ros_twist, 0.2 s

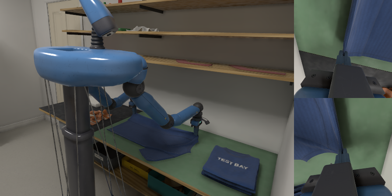R 666 -359 74, 13 0 -99, 99 -1 13, 3. L 669 273 75, 13 0 -99, -99 1 -13, 3. Base. Camera -643 -837 758, 77 57 -30, 60 -80 4

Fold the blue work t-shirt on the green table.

right_twist: {linear: {x: 0.039, y: 0.001, z: -0.058}, angular: {x: 0.02, y: 0.10, z: 0.00}}
right_gripper: {position: 0.000}
left_twist: {linear: {x: 0.042, y: -0.004, z: -0.057}, angular: {x: 0.02, y: 0.09, z: 0.00}}
left_gripper: {position: 0.000}
cmd_vel: {linear: {x: 0.000, y: 0.000}, angular: {z: 0.00}}
